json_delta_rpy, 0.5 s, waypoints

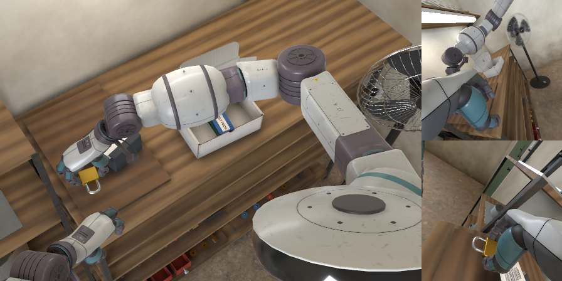R 699 57 944, 7 -2 -100, 42 91 1, 46, tips 21 22 153, 30 86 155, 6 90 154. L 491 135 993, 10 -24 -97, -33 91 -26, 45, tips 22 -26 153, 30 -90 155, 6 -91 154. Base. Camera 26 310 2158, 37 -40 -84, -68 -74 5

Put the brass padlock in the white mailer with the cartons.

{"right": {"position": {"x": -32.0, "y": -77.5, "z": 49.9}, "rotation": {"roll": -0.1, "pitch": 0.2, "yaw": 0.0}, "grip": 0.26, "thumb": {"thumb_x": 1.2, "thumb_y": 17.7, "thumb_z": -2.9}, "index": {"index_x": -0.4, "index_y": -13.5, "index_z": -3.2}, "middle": {"middle_x": 0.0, "middle_y": -4.5, "middle_z": -1.1}}, "left": {"position": {"x": -1.5, "y": -0.3, "z": 0.3}, "rotation": {"roll": 0.0, "pitch": -0.1, "yaw": 0.0}, "grip": 0.38, "thumb": {"thumb_x": -0.7, "thumb_y": -1.0, "thumb_z": 0.5}, "middle": {"middle_x": 0.0, "middle_y": -0.4, "middle_z": 0.0}}, "base": {"forward": -0.2, "left": 0.1, "turn_left": 0.0}}
